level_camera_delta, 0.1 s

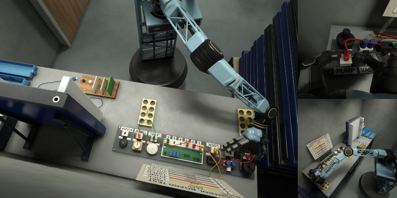R 528 1077 66, -26 51 -82, -96 -5 27, 34, tips 0 -30 158, 30 125 156, 0 27 160, -30 125 157. Base. Camera 1140, -3 93 37, 100 3 0

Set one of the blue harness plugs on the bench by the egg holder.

R502497505t500500500i500500500m500500500r500500500
